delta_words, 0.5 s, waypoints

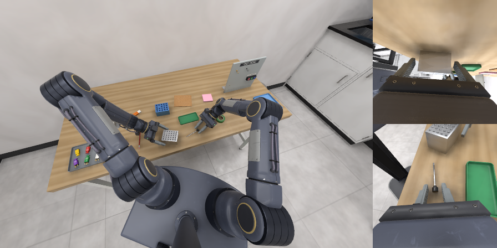R 79 722 414, -64 66 -39, -52 0 85, 33. L -136 707 356, 75 66 -7, 9 0 100, 100. Camera 738, 0 84 54, 100 0 0

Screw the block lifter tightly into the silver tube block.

R down 1 tipaway 0 close 33 L left 1 tipaway 0 close 32
